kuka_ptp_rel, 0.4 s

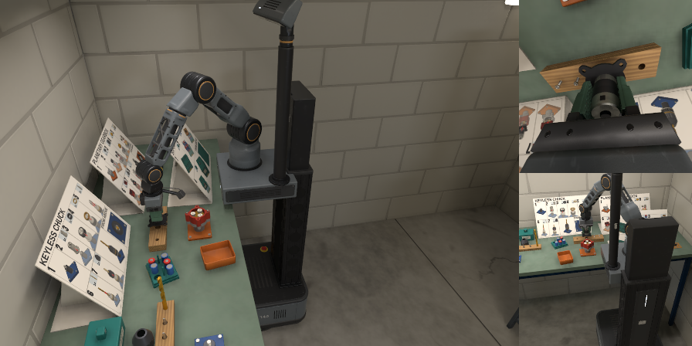R joints -35 37 105 0 38 36, 433 260 93, 0 0 -100, 1 100 0, 36. Torso joints 583. Base. Camera 253 1312 915, -16 -83 -54, -98 19 1

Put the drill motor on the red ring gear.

PTP_REL {A1 -7.27, A2 -13.89, A3 12.38, A4 -0.17, A5 1.88, A6 29.34}
GRIP(0.0)
